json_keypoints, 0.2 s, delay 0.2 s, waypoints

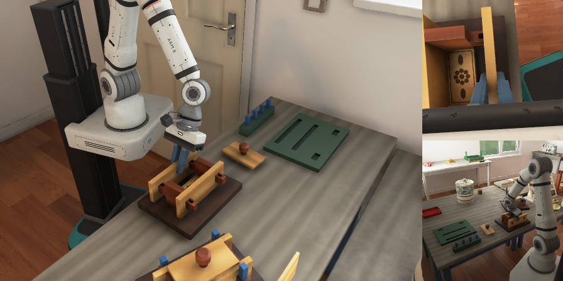R 384 -249 75, -12 -40 -91, -96 30 0, 14. Base. Camera 739 -939 723, -28 76 -58, 94 34 0
{"arm": {"points": [398.5, -201.1, 184.0, 399.6, -254.0, 75.0, 367.5, -244.0, 75.0]}, "base": [0.0, 0.0, 0.000]}

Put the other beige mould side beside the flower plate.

{"arm": {"points": [419.4, -208.0, 183.7, 415.0, -259.1, 74.8, 395.8, -253.4, 74.7]}, "base": [0.0, 0.0, 0.001]}
